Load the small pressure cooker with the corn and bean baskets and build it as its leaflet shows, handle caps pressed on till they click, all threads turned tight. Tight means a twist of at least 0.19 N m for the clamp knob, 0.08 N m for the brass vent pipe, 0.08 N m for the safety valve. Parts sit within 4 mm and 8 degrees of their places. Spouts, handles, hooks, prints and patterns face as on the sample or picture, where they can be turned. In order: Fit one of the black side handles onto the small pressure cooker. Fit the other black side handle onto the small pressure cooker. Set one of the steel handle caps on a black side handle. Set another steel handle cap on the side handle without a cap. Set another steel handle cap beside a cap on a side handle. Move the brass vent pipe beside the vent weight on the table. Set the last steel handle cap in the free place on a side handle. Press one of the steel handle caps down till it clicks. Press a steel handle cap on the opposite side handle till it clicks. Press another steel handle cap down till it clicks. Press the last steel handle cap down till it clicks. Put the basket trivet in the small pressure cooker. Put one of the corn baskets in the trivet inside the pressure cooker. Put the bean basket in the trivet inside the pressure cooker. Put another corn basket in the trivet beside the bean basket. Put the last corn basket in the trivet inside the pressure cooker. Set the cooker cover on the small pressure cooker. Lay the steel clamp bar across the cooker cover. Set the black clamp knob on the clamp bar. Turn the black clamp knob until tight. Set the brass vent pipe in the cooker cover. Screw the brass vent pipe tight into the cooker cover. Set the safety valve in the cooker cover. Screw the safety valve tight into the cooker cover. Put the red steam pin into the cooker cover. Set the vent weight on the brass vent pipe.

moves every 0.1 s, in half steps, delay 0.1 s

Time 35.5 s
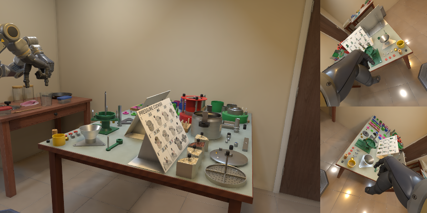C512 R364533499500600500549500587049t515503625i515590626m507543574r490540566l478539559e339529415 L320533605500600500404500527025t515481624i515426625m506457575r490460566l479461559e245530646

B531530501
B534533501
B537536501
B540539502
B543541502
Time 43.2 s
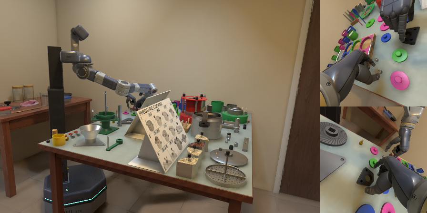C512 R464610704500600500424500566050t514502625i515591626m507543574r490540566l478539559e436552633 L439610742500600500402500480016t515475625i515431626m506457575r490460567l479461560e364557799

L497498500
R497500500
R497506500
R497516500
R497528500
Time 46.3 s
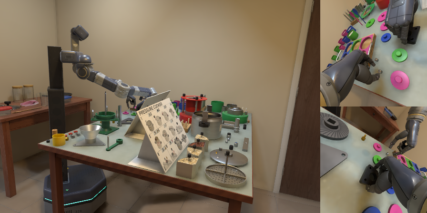C512 R464618704499600500425499566037t515510625i515580625m507543568r490540561l479540555e435556635 L439610742500600500402500480016t515474625i515431626m506457575r490460567l479461560e364557799

L499516501
Rm500500497r500501498l500501498 L499526501499500501500
L497534500
L496532501
Rm500501499r500501499l500501499 L497522500e499506499
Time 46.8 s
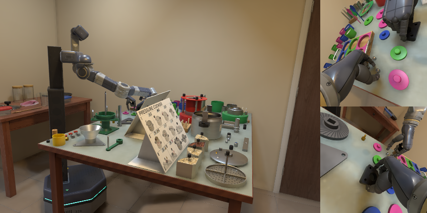C512 R464618704499600500424499566037t515510625i515580625m507544564r490541557l478540552e435556635 L439616742499600500402499480016t515474625i515431626m506457575r490460567l479461560e363560799

L499510501
hold
Rr499501499
hold
R497498500 Lt500494500i500506500
Lt500493500
L499500499t500493500i501507500
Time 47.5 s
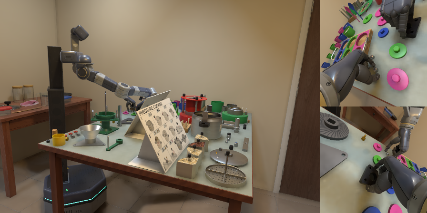C512 R464618704499600500424499566037t514510625i515580625m507544563r490542556l478541551e435556635 L439619743500600500402500480015t515474625i515432626m506457574r490460567l479461560e362561798

Lt500494500i501508500
Lt500495500i501507500
Lt500495499i501508499
Lr500500499l500500499
Lt501491497i502511496m500500498r500500498l500499498
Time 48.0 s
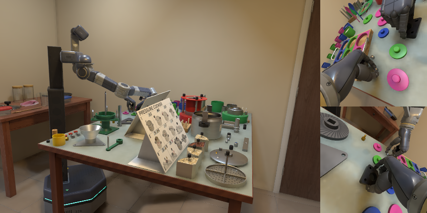C512 R464618704499600500425499566037t515510625i515580625m507544563r490542556l478541551e435556635 L439619743500600500402500480004t515466625i516440627m506457575r490460567l479461560e362561798

Lt501487495i502515494m500500497r500500497l501500497
Lt501486495r500500497l501499497
Lt501485495i502514495m500500497r500500497
Lm500500497r500500497l501499498
Lt501486496m500500497r500500497l500500498
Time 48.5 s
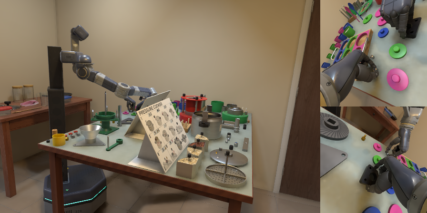C512 R464618704499600500425499566037t515510625i515580625m507544563r490542556l478541551e435556635 L439619742500600500402500480002t515465624i516441626m506456571r490460562l479460556e362561798

hold
Lm500500497r500500497l500500498
R497496500 L497498500
R497486500 L497486500m500500497r500499497l500499498
R499470499 L499470501
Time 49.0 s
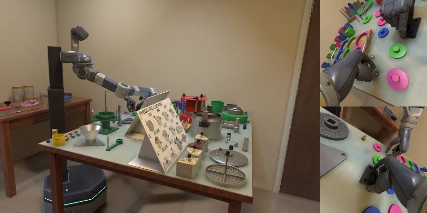C512 R464618704499600500424499566037t514510625i515580625m507544563r490542556l478541551e435556635 L439619742500600500402500480002t515465624i516441626m506456567r490460559l479460554e362561798

R497446500500508500500 L494452503500502500500m500500497l500499498
R497426500500520500500e504472469 L487438507500506500500e495468518
R497414497500528500500e501466460 L473430518500508500500m500499498r500499499l500499499e480462531
R496410498500534500500e498468460 L457428527500510500500e464462540
R496408501500536500500e498468463 L447424534500512500500e451460544
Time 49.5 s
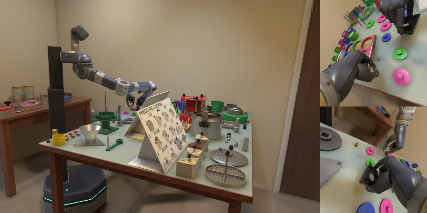C512 R464600704500600501436499577037t514510625i515580625m507544563r490542556l478541551e435549625 L435603745500600500401500485002t515465624i516441626m506456564r490459557l478458551e358553805

R497408500500534500500e499466467 L444418537500514500500m500500499r499498499e442458541
R496410496500534500500e496464467 L443416538500514500500e437456538
R492414491500536500500e494464464 L443416538500514500500e434456532
R482420484500536500500e488466459 L444416537500514500500e433454528
R478422477500534500500e484468457 L444416537499512501500
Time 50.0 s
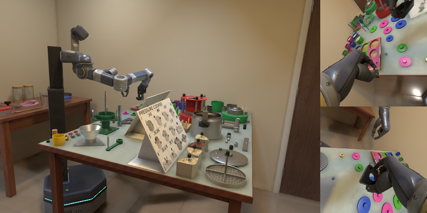C512 R463578703500600500463500593037t514510625i515580625m507544563r490542556l478541551e434541617 L421583755500600500400500497002t515465624i516441626m507455563r490457556l478458551e344543814

R472426468500534500500e477466450 L443414538500512503500
R467432462501536501500e471464447 L443414538501514501500
R460436455501536501500e462466440 L444416537500514500500
R456440451500534500500e457464441 L444416537499514501500
R453442448499534501500 L443414538499514501500
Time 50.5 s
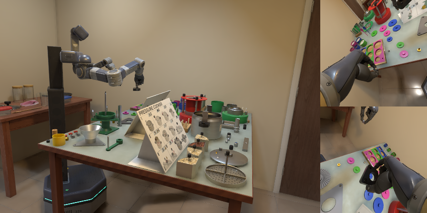C512 R455558694501600501496499600037t514510625i515580625m507544563r490542556l478541551e426531602 L406560765500600500400500509002t515465624i516441626m507455563r490457556l478458551e324533818

R453442448500534503500 L444416540499512501500
R453440448500534500500 L448420536500512500500
R453442448500534500500e439458453 L453428531500512500500
R454444449500534503500 L465448525499508501500
R459450454499530501500 L478468515499504501500
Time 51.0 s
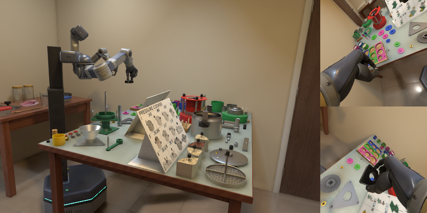C512 R441540678501600501532499595037t514510625i515580625m507544563r490542556l478541551e407518585 L390536776501600500403500522002t515465624i516441626m507455563r490457556l478458551e310528817

R470464468500522500500 L490484507
R481476480500514500500
R492488488
hold
hold
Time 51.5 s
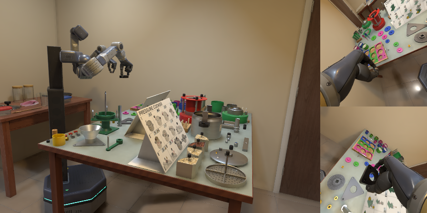C512 R435533672501600500546499589037t514510625i515580625m507544563r490542556l478541551e401515582 L388533777500600500403500523002t515465624i516441626m507455563r490457556l478458551e310528817

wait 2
R497498500
hold
Re520524506
Re532540511
Re525532509
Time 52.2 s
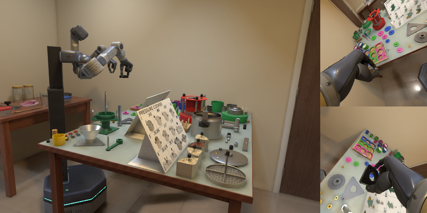C512 R435533672501600500546499589037t514510625i515580625m507544563r490542556l478541551e403517582 L388533777500600500403500523002t515465624i516441626m507455563r490457556l478458551e310528817

hold
hold
hold
hold
hold
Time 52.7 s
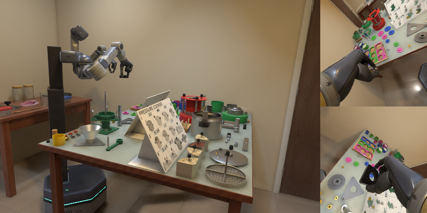C512 R435533672501600500546499589037t514510625i515580625m507544563r490542556l478541551e406521584 L388533777500600500403500523002t515465624i516441626m507455563r490457556l478458551e310528817

hold
B497497500
B492492500
B488488500
B484484499
B480479499
